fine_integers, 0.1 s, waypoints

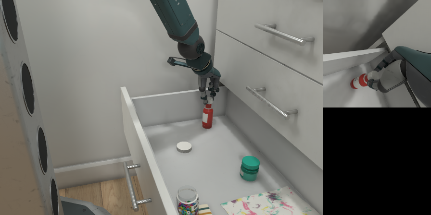R 376 -593 111, -4 -2 -100, 51 -86 0, 11, tips 15 28 124, 15 64 125, 7 45 63. Camera -465 -206 554, 86 -23 -46, -26 -97 -1
37552,-59328,11082,30169,8287,-750,1081,1531,2843,12406,1526,6384,12525,670,4465,6287

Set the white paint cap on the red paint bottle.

37589,-59319,10250,30162,8283,-754,0,1608,3603,12221,1617,5715,12377,667,4467,6278
